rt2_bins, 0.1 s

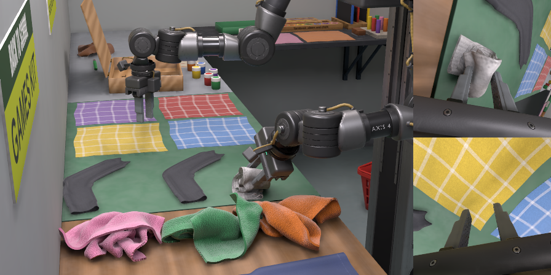R 539 -303 883, 1 0 -100, -65 -76 0, 36. L 332 104 856, 25 -64 -73, 7 -74 67, 30. Base. Camera 705 1404 1437, -18 -92 -34, -98 20 -1

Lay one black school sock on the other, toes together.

0 128 128 128 128 128 128 171 127 130 131 128 128 128 182 128 128 128
